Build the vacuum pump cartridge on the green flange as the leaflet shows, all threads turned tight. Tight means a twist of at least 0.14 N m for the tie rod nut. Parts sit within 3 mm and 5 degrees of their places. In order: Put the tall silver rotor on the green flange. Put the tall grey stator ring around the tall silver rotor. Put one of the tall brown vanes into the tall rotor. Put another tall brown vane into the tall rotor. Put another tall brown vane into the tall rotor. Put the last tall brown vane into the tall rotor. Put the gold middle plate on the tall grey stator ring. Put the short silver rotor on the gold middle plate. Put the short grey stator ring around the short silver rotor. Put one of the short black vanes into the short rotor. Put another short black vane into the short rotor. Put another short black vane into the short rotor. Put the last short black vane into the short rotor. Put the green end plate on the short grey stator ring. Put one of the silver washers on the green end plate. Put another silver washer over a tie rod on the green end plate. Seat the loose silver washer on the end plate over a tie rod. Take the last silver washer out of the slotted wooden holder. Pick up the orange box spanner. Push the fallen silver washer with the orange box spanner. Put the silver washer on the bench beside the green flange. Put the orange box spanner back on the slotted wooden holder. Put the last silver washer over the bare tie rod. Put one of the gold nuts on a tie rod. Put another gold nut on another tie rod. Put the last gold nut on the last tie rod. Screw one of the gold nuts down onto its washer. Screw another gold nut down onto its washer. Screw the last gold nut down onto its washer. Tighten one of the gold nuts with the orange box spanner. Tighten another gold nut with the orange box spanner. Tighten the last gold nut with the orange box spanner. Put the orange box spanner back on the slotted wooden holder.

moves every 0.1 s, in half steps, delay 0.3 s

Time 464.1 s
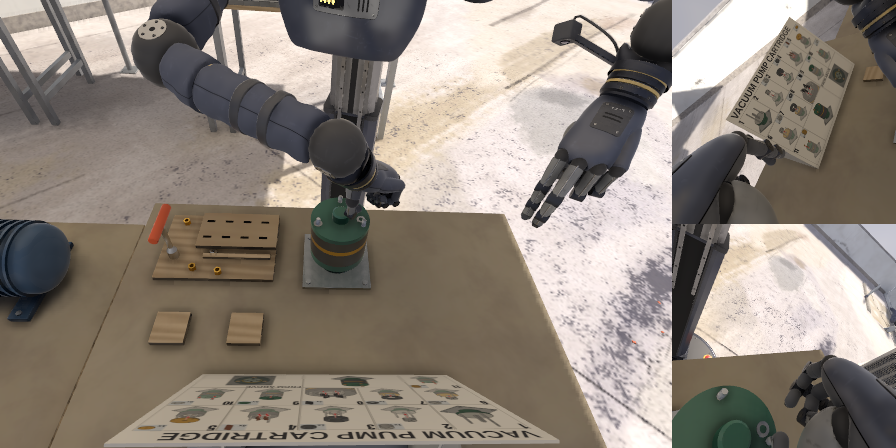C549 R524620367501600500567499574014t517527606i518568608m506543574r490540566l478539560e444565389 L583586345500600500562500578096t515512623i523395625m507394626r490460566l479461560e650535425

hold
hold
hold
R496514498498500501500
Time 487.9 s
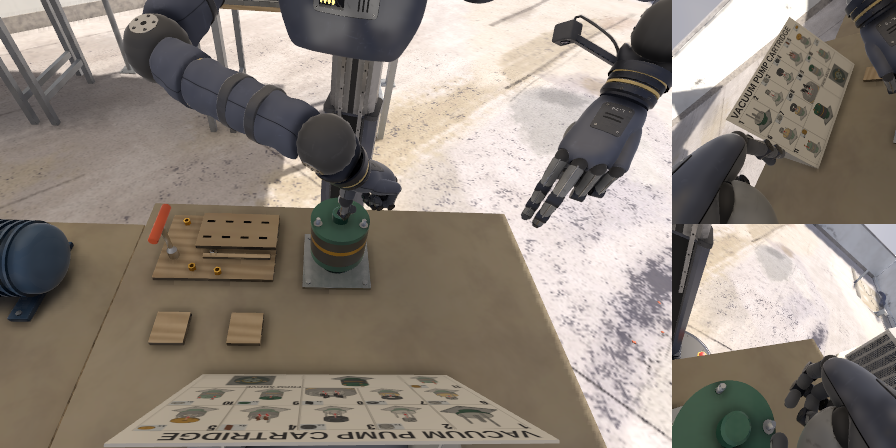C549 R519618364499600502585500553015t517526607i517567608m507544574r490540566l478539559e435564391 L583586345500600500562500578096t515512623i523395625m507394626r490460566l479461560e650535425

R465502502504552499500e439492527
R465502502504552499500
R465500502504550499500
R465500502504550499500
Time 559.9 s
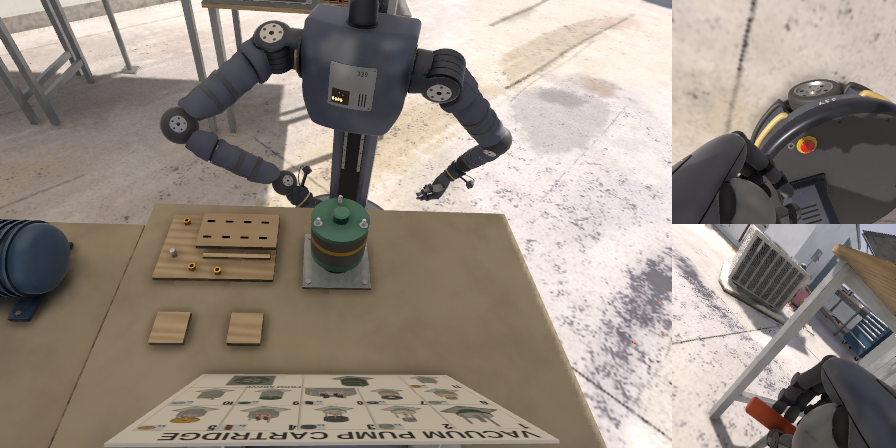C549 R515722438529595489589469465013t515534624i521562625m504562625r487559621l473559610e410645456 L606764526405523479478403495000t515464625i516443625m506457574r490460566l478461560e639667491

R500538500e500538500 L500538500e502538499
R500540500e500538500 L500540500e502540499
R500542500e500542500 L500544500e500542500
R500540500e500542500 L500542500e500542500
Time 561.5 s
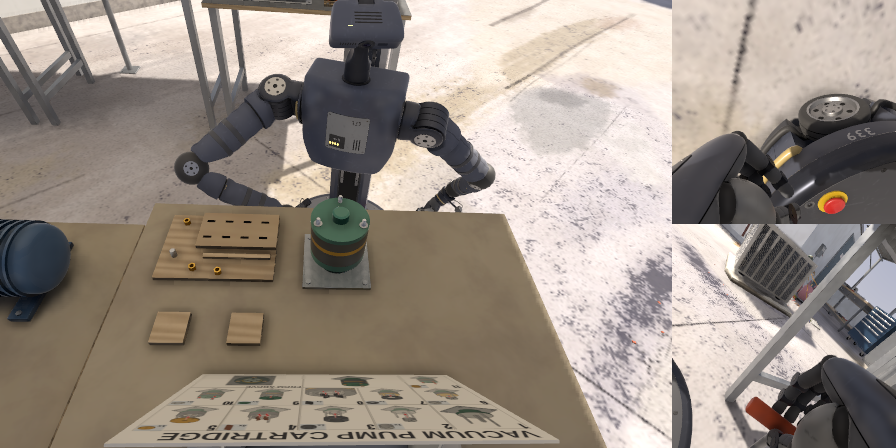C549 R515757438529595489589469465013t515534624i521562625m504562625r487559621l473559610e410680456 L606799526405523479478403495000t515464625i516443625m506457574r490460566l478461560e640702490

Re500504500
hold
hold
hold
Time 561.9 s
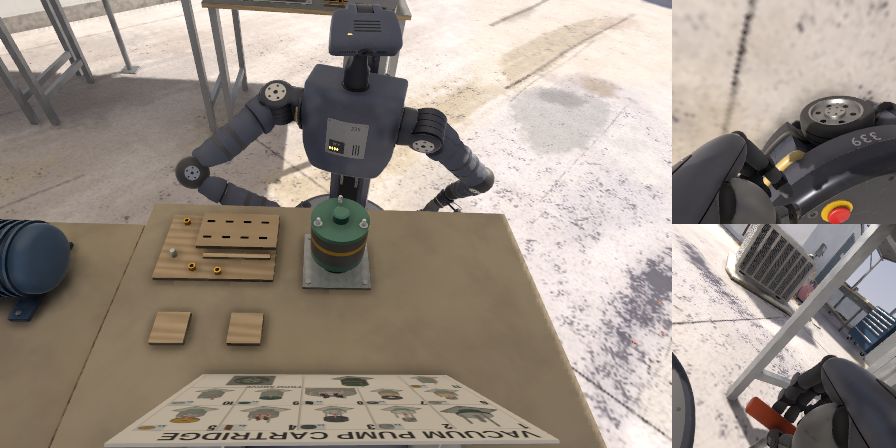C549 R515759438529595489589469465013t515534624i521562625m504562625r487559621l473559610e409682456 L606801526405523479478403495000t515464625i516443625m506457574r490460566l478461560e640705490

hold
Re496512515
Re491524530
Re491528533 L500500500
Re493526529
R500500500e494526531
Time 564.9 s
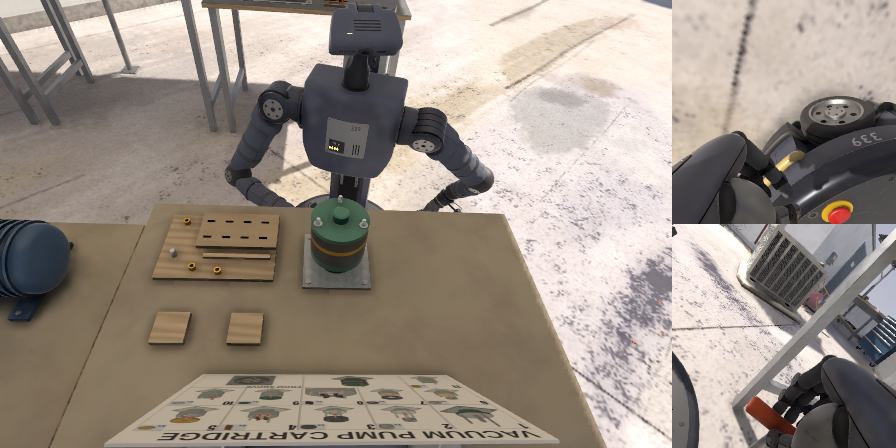C549 R527761441529595490592469474013t515534624i520562625m504561624r488558621l473559610e432725501 L606801526405523479478403495000t515464625i516443625m506457574r490460566l478461560e640705490

R561508533499482498500
R562510538498482501500
R559510544498482501500
R558508550500480500500
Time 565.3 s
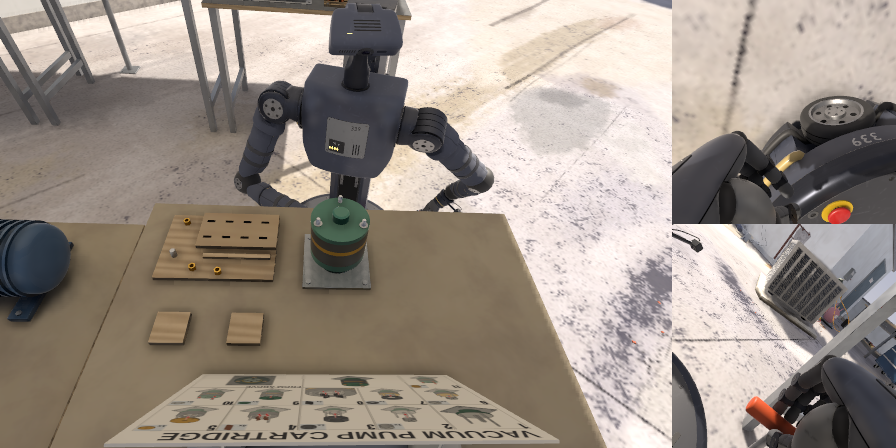C549 R542763448530595494594469488013t515534624i520562625m504561624r488558621l473559610e440728497 L606801526405523479478403495000t515464625i516443625m506457574r490460566l478461560e640705490

R556510554500480500500
R554508555499480498500
R550508560499478498500
R548508564500478500500e538508506
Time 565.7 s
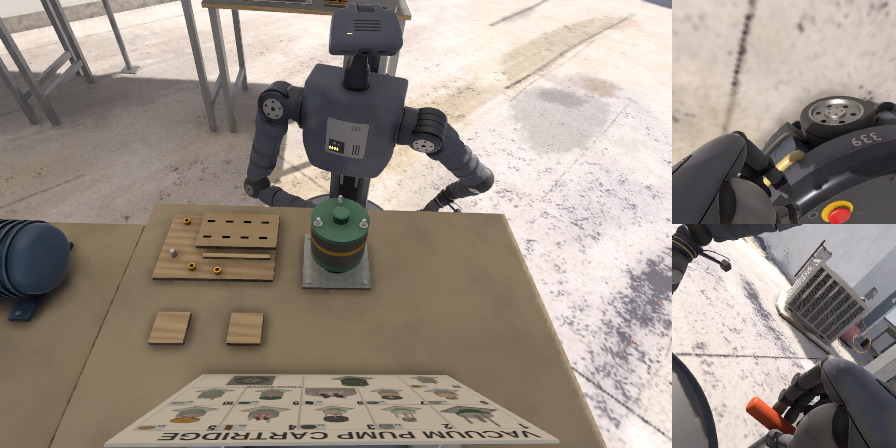C549 R553765457530595497595470501013t515534624i520562625m504561624r488558621l473559610e449731495 L606801526405523479478403495000t515464625i516443625m506457574r490460566l478461560e640705490

R545510566500480500500
R543508570500480500500
R537506572500478500500
R532506572500478500500
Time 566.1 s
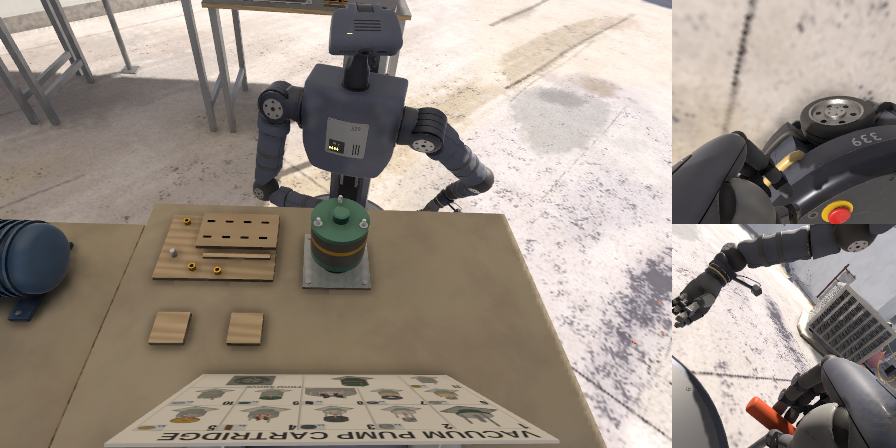C549 R565767471530595501594470516013t515534624i520562625m504561624r488558621l473559610e457733496 L606801526405523479478403495000t515464625i516443625m506457574r490460566l478461560e640705490

R528508573500480500500
R525506572500480500500
R521504573500480500500
R518504573500482500500
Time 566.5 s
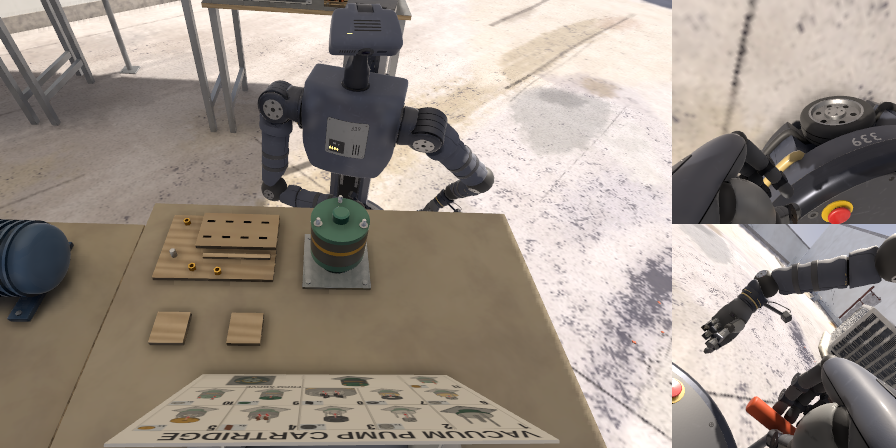C549 R573769489529595506590470533013t515534624i520562625m504561624r488558621l473559610e463733498 L606801526405523479478403495000t515464625i516443625m506457574r490460566l478461560e640705490

R514504570500482500500
R511502565500482500500
R508502562500484500500
R504502560502486499500e512502521
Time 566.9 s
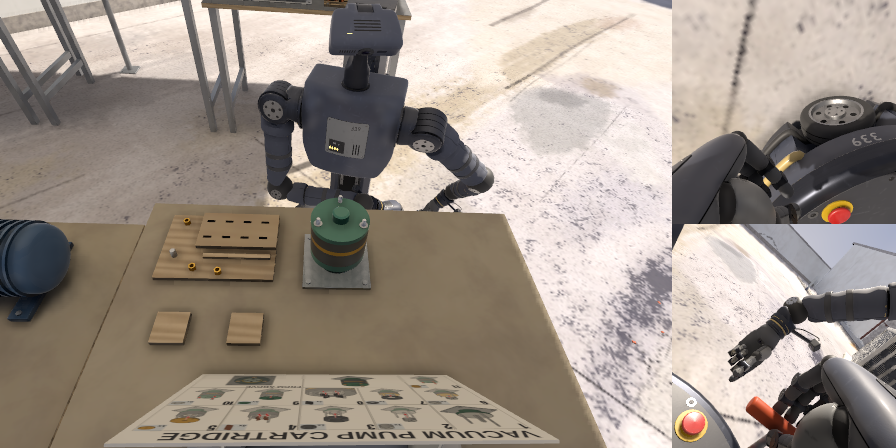C549 R577771505528595510584471546013t515534624i520562625m504561624r488558621l473559610e467734500 L606801526405523479478403495000t515464625i516443625m506457574r490460566l478461560e640705490

R502500557502486499500
R500500550500488500500
R499500537500492500500
R498502526
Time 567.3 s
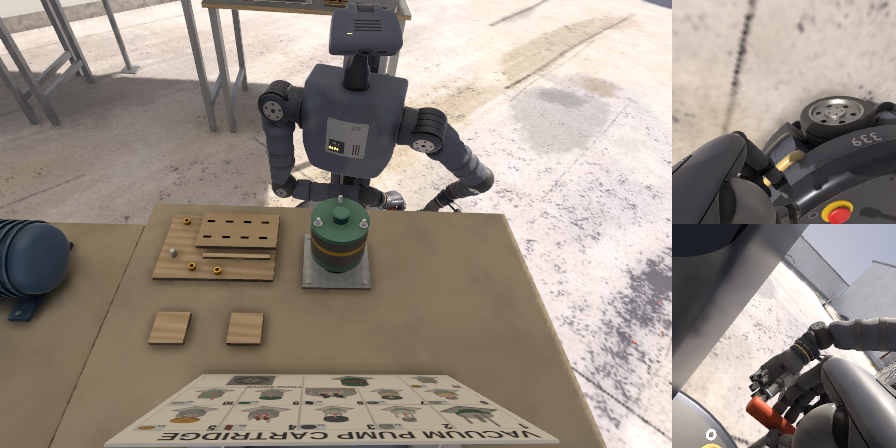C549 R578771519527595514578470555013t515534624i520562625m504561624r488558621l473559610e470734504 L606801526405523479478403495000t515464625i516443625m506457574r490460566l478461560e640705490

R496508519500498500500
R496514519500498500500
R498522516500498500500
R499526513
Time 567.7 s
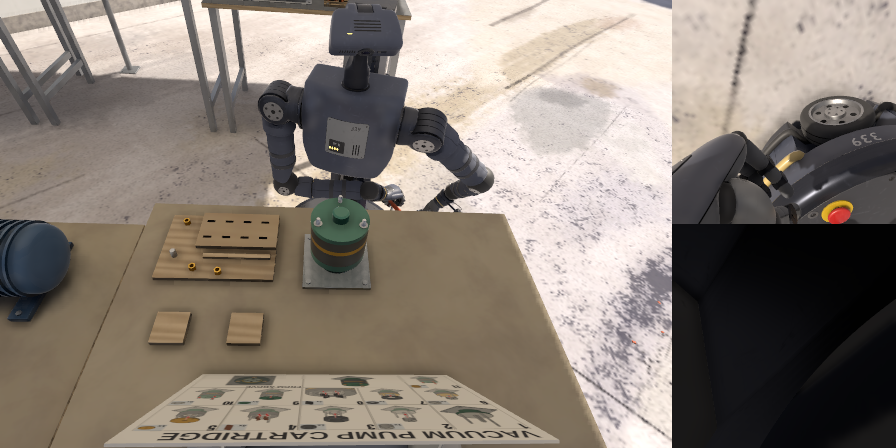C549 R578772525526595515576470558013t515534624i520562625m504561624r488558621l473559610e470734506 L606801526405523479478403495000t515464625i516443625m506457574r490460566l478461560e640705490

R498526508
R498524504
R498516501
hold
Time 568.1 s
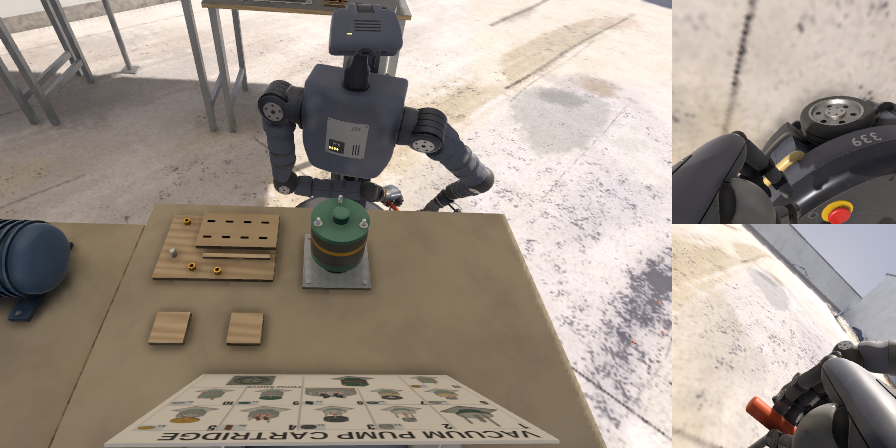C549 R578777528526595515575470559013t515534624i520562625m504561624r488558621l473559610e470734507 L606801526405523479478403495000t515464625i516443625m506457574r490460566l478461560e640705490

hold
hold
hold
R497500495504498495500
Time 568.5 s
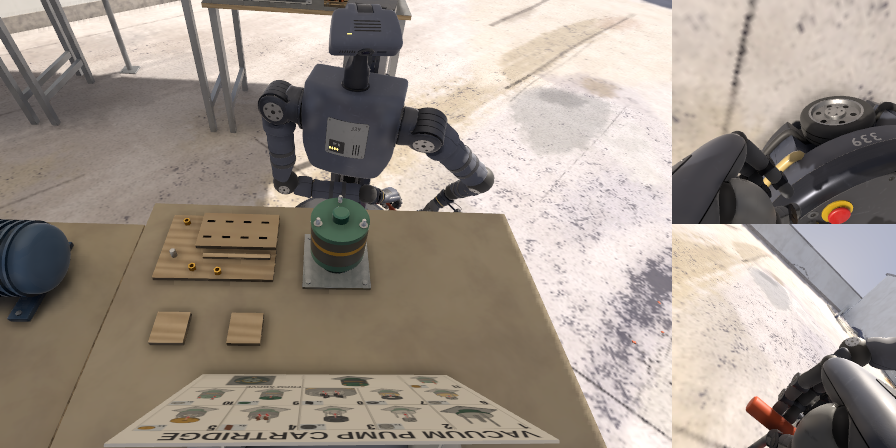C549 R578780529526595515575470559013t515534624i520562625m504561624r488558621l473559610e470734507 L606801526405523479478403495000t515464625i516443625m506457574r490460566l478461560e640705490

R494500492508496490500
R491500487510496486500
R490498485512494482500
R489498483515494480500
R488502482515494480500
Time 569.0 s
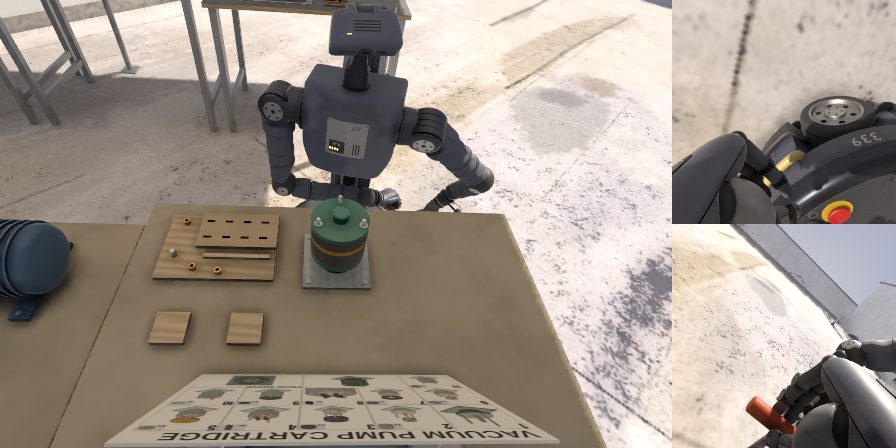C549 R577780527532593520572463559013t515534624i520562625m504561624r488558621l473559610e468734504 L606801526405523479478403495000t515464625i516443625m506457574r490460566l478461560e640705490

R487504480514494478500t498514495i501491497m500497499r500499500
R485506481516494477500
R485506481516496477500
R485508481516496477500
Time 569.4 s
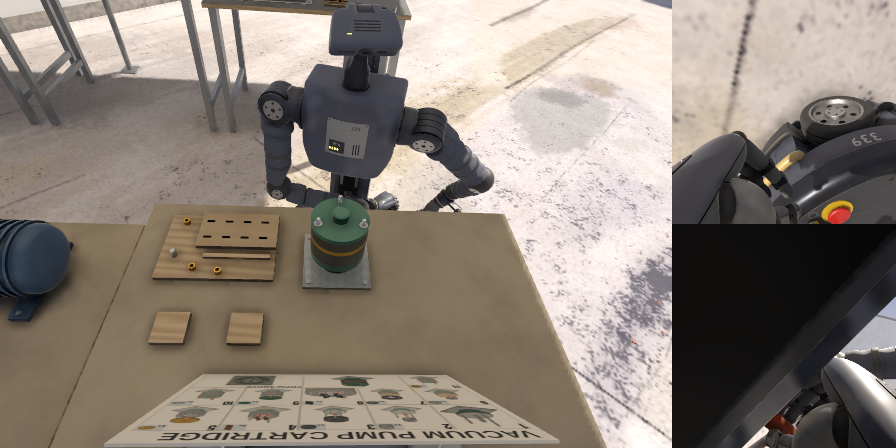C549 R574780523546582533560444557013t514533624i521561625m504561624r488559621l473559610e464734499 L606801526405523479478403495000t515464625i516443625m506457574r490460566l478461560e640705490

R486510483515494480500t500514495i499493497r500497499
R488510482514494481500
R489510483510496483500
R488512486509498484500
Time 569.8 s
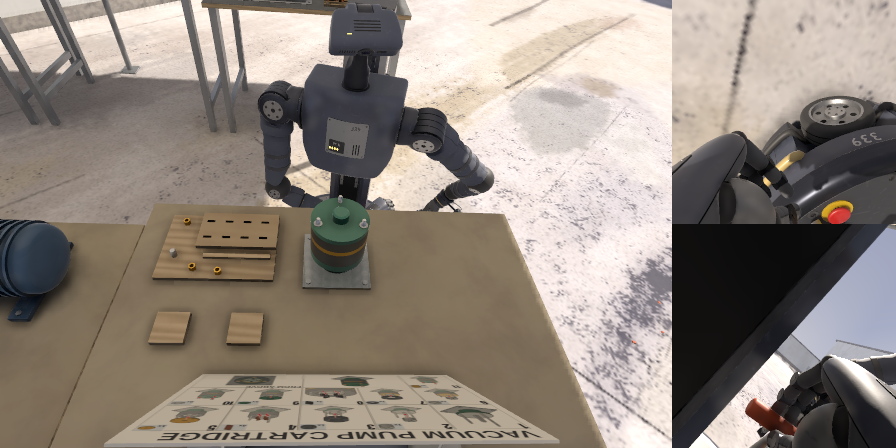C549 R571781519557569544548428551013t514533624i522561625m504561625r488559622l473559610e465734500 L606801526405523479478403495000t515464625i516443625m506457574r490460566l478461560e640705490

R490510490508498487500
R493508493506498491500
R495504496504498495500
hold
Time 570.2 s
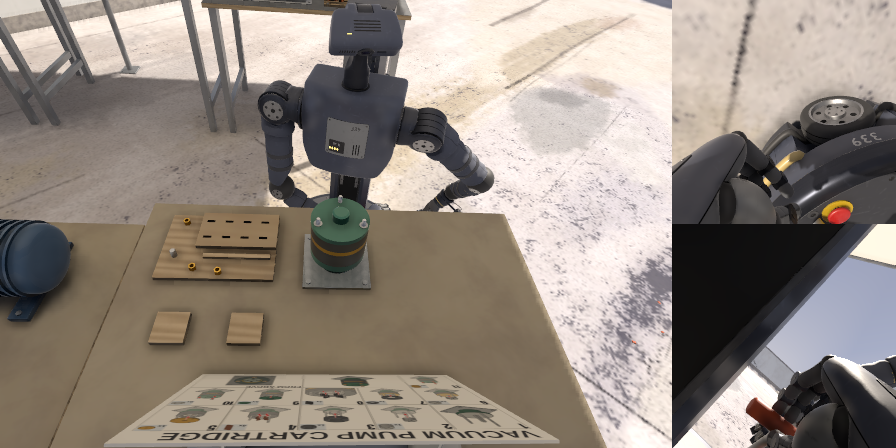C549 R569783517563560549539421547013t514533624i521561624m504561625r488559622l473559610e468734500 L606801526405523479478403495000t515464625i516443625m506457574r490460566l478461560e640705490

Rt501514496
hold
hold
R496504498502506496500
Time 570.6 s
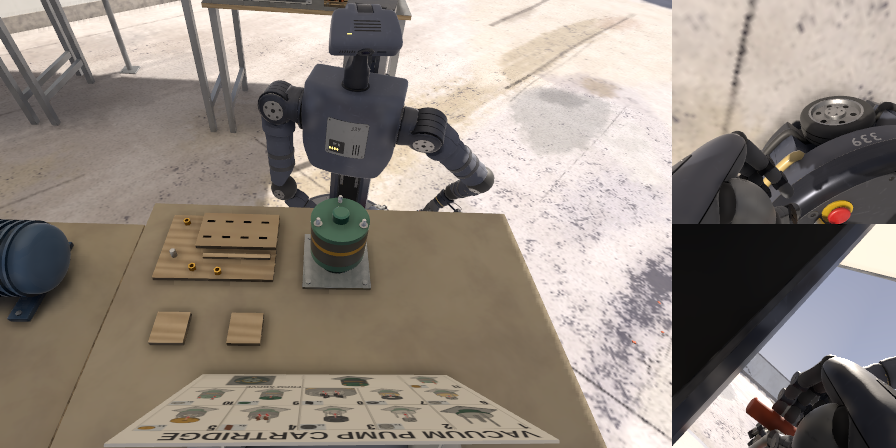C549 R569783516564558551537419546013t514533624i521561624m504561625r488559621l473559610e469734499 L606801526405523479478403495000t515464625i516443625m506457574r490460566l478461560e640705490

R493510497504512492500
R494508499
R497504499501502497500
R501502502
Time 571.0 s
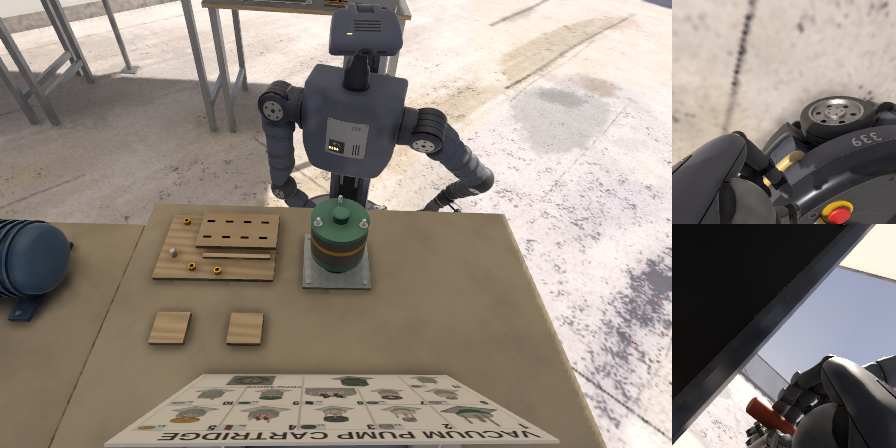C549 R568785516568555549537417543013t514533624i521561624m504561624r488559621l473559610e469734501 L606801526405523479478403495000t515464625i516443625m506457574r490460566l478461560e640705490

R504500502
R505500504
R505500504
R506500505
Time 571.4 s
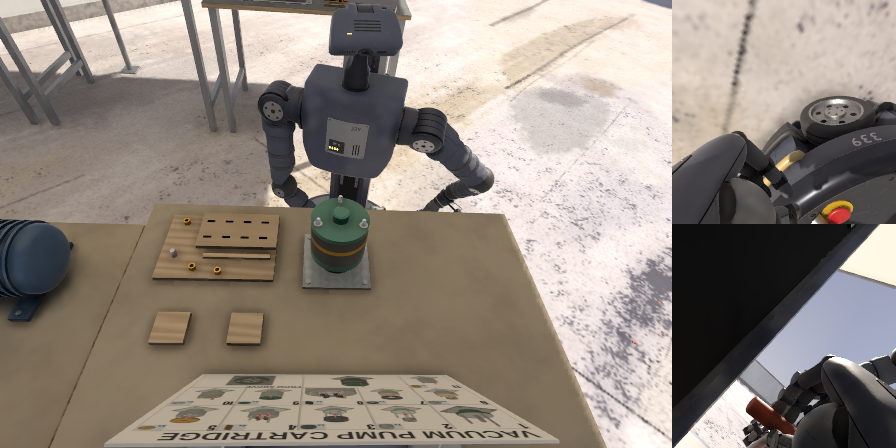C549 R569785516569554548536417542013t514533624i521561624m504561624r488559621l473559610e470734502 L606801526405523479478403495000t515464625i516443625m506457574r490460566l478461560e640705490

R505500504
hold
hold
hold
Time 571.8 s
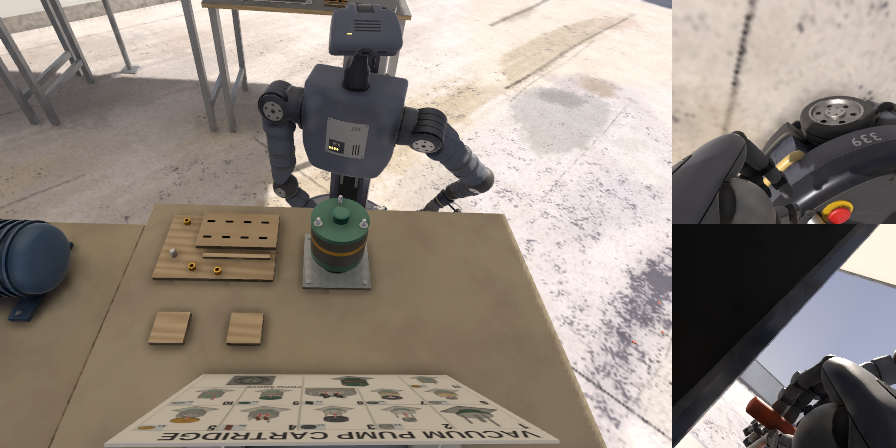C549 R570785517569554548536417542013t514533624i521561624m504561624r488559621l473559610e471734502 L606801526405523479478403495000t515464625i516443625m506457574r490460566l478461560e640705490

hold
hold
Lt499515499
Lt497525500
Lt496531499
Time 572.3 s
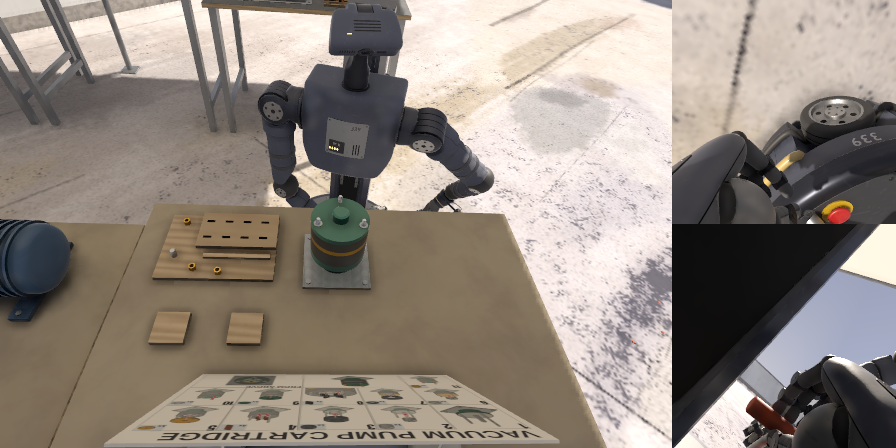C549 R570785517569554548536417542013t514533624i521561624m504561624r488559621l473559610e471734502 L606801526405523479478403495000t515464625i516443625m506457574r490460566l478461560e640705490

Lt497523499
hold
hold
hold
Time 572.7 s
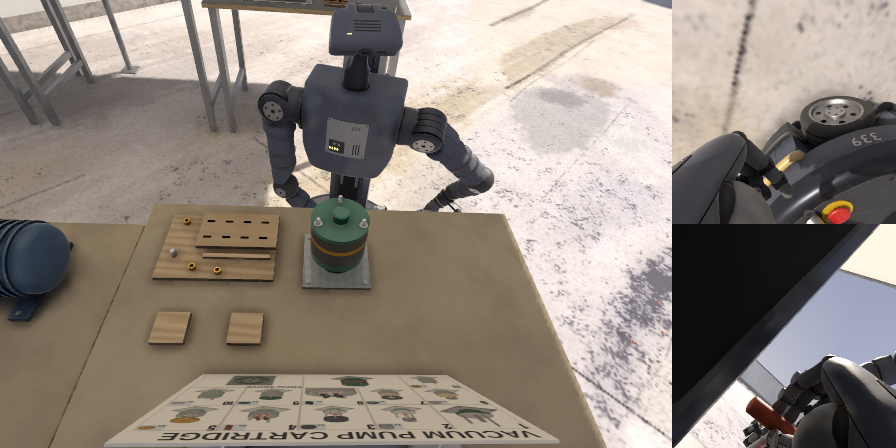C549 R570785517569554548536417542013t514533624i521561624m504561624r488559621l473559610e471734502 L606801526405523479478403495030t511494624i516443625m506457574r490460566l478461560e640705490

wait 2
R503498501 L495502503500504500500
R506498501t502514496i499493498r500497498 L490506507499506498500
R508498504 L487508509501508497500
R506500505 L485508510501508497500
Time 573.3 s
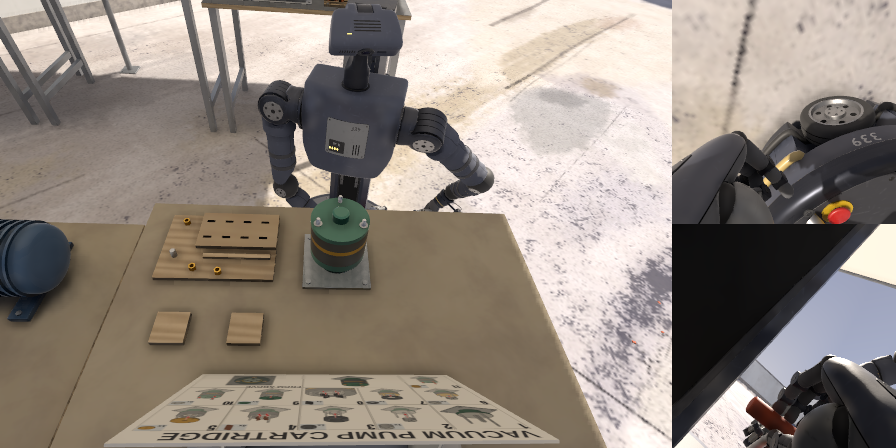C549 R570785517569554548536417542013t515533624i521561624m504561624r488559621l473559610e471734502 L606801526405523480478403495034t510499624i516443625m506457574r490460566l478461560e640705490

R506500505i500491498r500499500 L482510510501510497500
R508500504 L481510511501510497500
R508500504 L482510510501508497500
R508500504 L483510507501508497500
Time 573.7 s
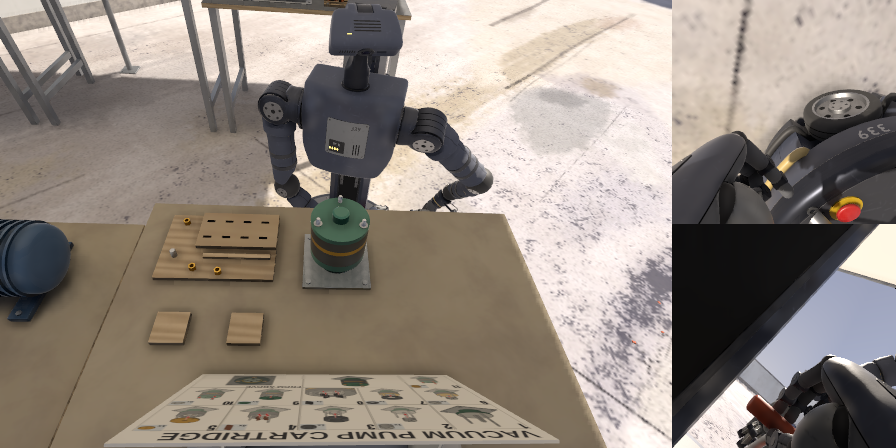C549 R572785518569554548536417542013t516534624i521562625m504561624r488557620l473559610e472734502 L602804529404525487475403497034t510499624i516443625m506457574r490460566l478461560e639706489

Rt500514495 L482510505501508497500
R504500502 L483510504
L487508502500504500500
L489506502499504498500
